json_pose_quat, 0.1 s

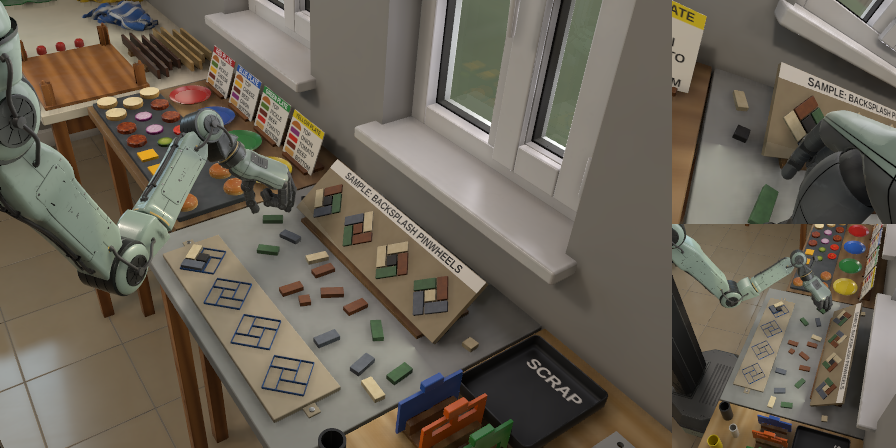R 607 253 46, 7 6 -100, 86 -51 3, 34, tips 20 19 149, 19 93 150, 8 52 90, -13 48 80. Base. Camera 51 -879 930, 44 67 -60, 84 -53 1
{"arm": {"position": [0.607, 0.253, 0.046], "rotation": [0.008, -0.868, -0.495, -0.043], "gripper": 0.034, "thumb": [0.020, 0.019, 0.149], "index": [0.019, 0.093, 0.150], "middle": [0.008, 0.052, 0.090], "ring": [-0.013, 0.048, 0.080]}, "base": [0.000, 0.000, 0.000]}

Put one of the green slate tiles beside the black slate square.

{"arm": {"position": [0.609, 0.254, 0.043], "rotation": [0.008, -0.867, -0.496, -0.049], "thumb": [0.019, 0.019, 0.149]}}
